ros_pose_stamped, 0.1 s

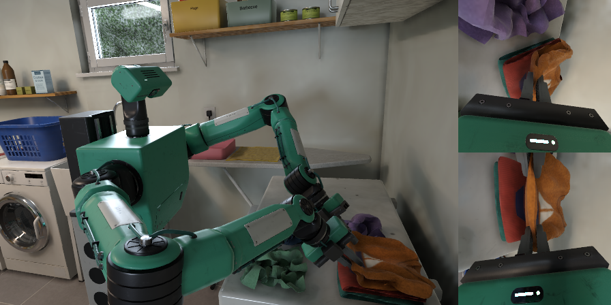R 679 -168 82, 68 24 -70, 69 12 71, 9. L 685 -62 79, 65 -29 -70, 68 -19 71, 6. Base. Camera 570 -866 551, -24 93 -26, 97 23 -6
right_pose: {position: {x: 0.6794, y: -0.1681, z: 0.0824}, orientation: {x: 0.574, y: 0.721, z: 0.330, w: 0.206}}
right_gripper: {position: 0.0085}
left_pose: {position: {x: 0.6846, y: -0.0619, z: 0.0789}, orientation: {x: 0.746, y: 0.543, z: 0.191, w: 0.335}}
left_gripper: {position: 0.0064}
base: {forward: 0.0000, left: 0.0000, turn_left: 0.000}

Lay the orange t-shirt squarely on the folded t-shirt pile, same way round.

right_pose: {position: {x: 0.6729, y: -0.1680, z: 0.0733}, orientation: {x: 0.575, y: 0.721, z: 0.330, w: 0.201}}
right_gripper: {position: 0.0088}
left_pose: {position: {x: 0.6782, y: -0.0618, z: 0.0700}, orientation: {x: 0.748, y: 0.544, z: 0.190, w: 0.331}}
left_gripper: {position: 0.0046}
